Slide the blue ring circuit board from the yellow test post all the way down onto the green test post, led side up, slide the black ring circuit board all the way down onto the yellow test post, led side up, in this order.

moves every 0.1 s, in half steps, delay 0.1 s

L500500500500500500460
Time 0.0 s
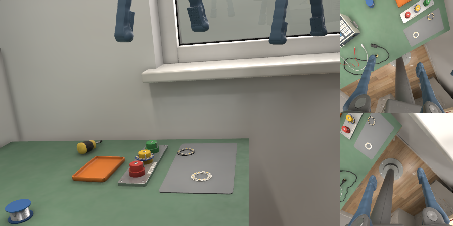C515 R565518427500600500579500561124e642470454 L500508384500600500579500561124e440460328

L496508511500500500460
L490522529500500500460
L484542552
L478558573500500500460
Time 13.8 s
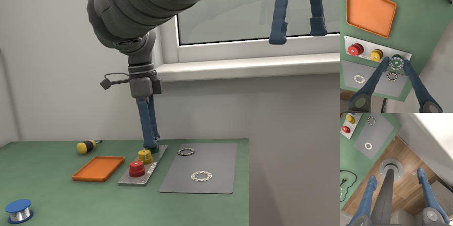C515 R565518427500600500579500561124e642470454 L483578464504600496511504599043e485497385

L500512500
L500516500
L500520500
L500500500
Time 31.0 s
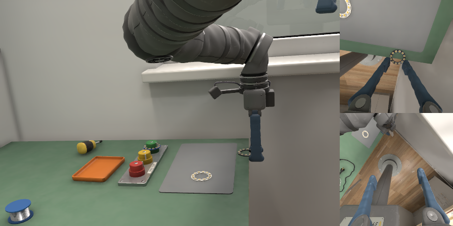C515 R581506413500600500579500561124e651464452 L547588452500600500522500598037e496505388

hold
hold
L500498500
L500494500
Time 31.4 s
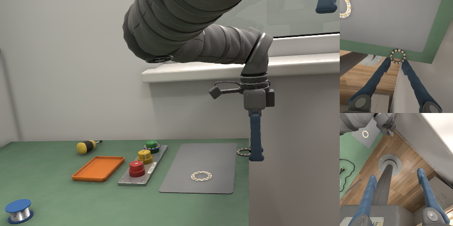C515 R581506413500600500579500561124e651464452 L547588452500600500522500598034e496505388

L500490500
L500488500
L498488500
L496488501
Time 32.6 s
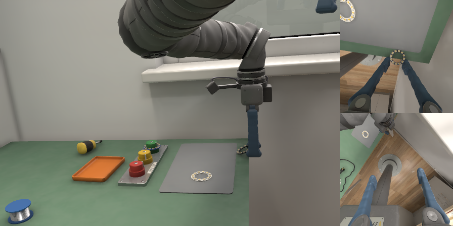C515 R581506413500600500579500561124e651464452 L546585452500600500522500598037e495503388

L491500502
L491502502
L491502502
L491502502
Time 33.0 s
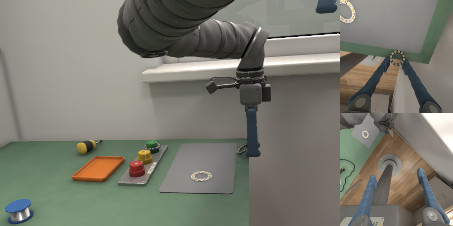C515 R581506413500600500579500561124e651464452 L545585452500600500522500598038e494503388

L489502502
L489502502500500500504
L489502502
L491504502
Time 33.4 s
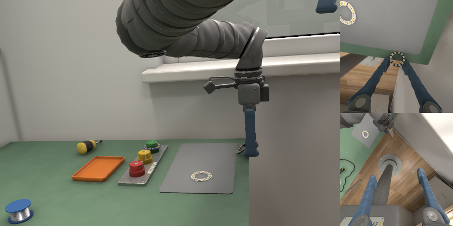C515 R581506413500600500579500561124e651464452 L544585452500600500521500598038e494503388

L494502501498500491500e490514490
L500500500496500481500
L500498500493500470500
L500496500493500462500
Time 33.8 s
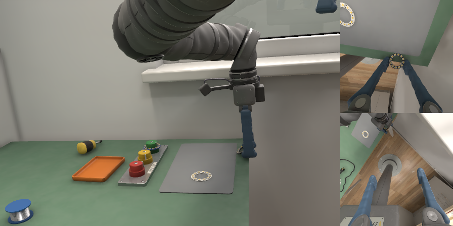C515 R581506413500600500579500561124e651464452 L543585452508600498521501598042e492505386

L500496500492500458500
L502496500492500458500
L500496500491498460500
L502496500493500462500
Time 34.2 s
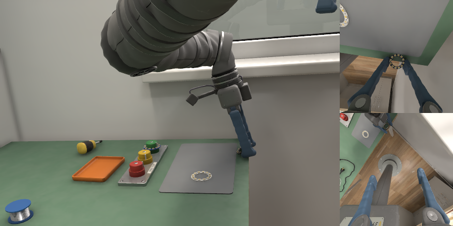C515 R581506413500600500579500561124e651464452 L543585452530595493522500598042e488510383

L500496500495500473500
hold
hold
hold
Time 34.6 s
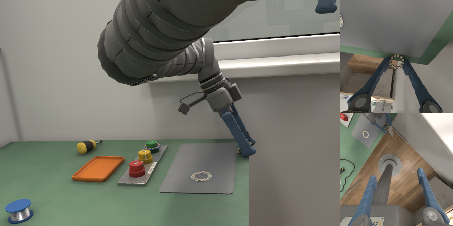C515 R581506413500600500579500561124e651464452 L543584452541591491522500598042e487512381

hold
L500496500
L500492500500500502500
L496488501502500511500
L491490502504500521500
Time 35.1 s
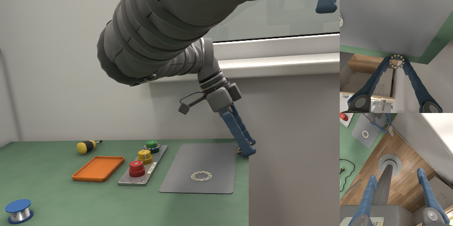C515 R581506413500600500579500561124e651464452 L543584452541591491522500598042e487511381

L485490503508500532500
L481490504509500540500
L481488504510500545500
L483488505510500543500
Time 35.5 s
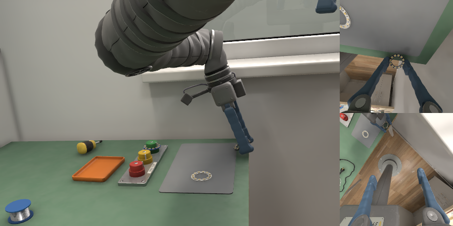C515 R581506413500600500579500561124e651464452 L541582453528596494522500598042e486507383

L485490505507500536500
L485492503507500530500
L489494502504500521500
L494496501503500515500
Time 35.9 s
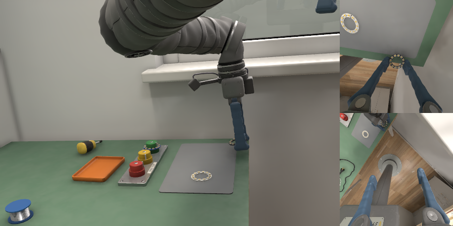C515 R581506413500600500579500561124e651464452 L539581454507600499521500598042e488501386

hold
hold
L500498500500500502500
hold
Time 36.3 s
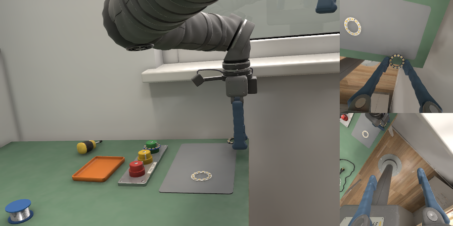C515 R581506413500600500579500561124e651464452 L538580454501600500521500598042e490500387

hold
hold
hold
L480496498500498500500
L458492496500494502500
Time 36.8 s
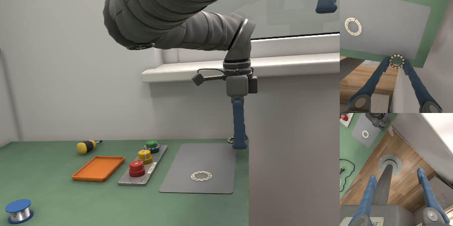C515 R581506413500600500579500561124e651464452 L538580454500600500521500598042e490499387

L428488494501490504500e455494479
L408484491501488506500
L392484490501486506500
L384484490499486506500
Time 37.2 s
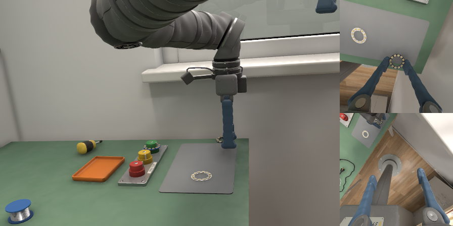C515 R581506413500600500579500561124e651464452 L529578453498600500517500598042e484498385

L382490490499486506500
L382494490499486506500
L382496490501486506500
L382498490501484506500
